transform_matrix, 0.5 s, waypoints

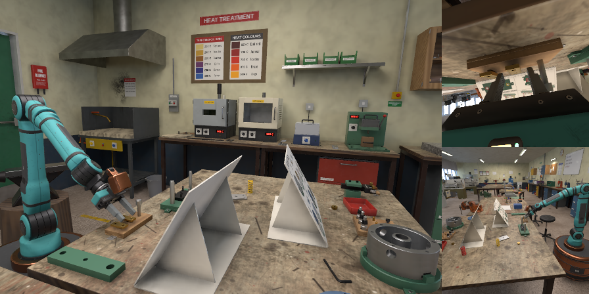R 662 -369 44, 74 -27 -61, 34 94 0, 48. Base. Camera 996 -1228 445, 0 99 -17, 100 0 2
matrix: -0.576 0.343 0.742 0.662 0.208 0.939 -0.273 -0.369 -0.790 -0.003 -0.613 0.044; gripper: 0.048
base: 0.000 0.000 0.000

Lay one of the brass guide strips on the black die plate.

matrix: -0.577 0.344 0.741 0.662 0.208 0.939 -0.273 -0.369 -0.790 -0.003 -0.613 0.042; gripper: 0.008
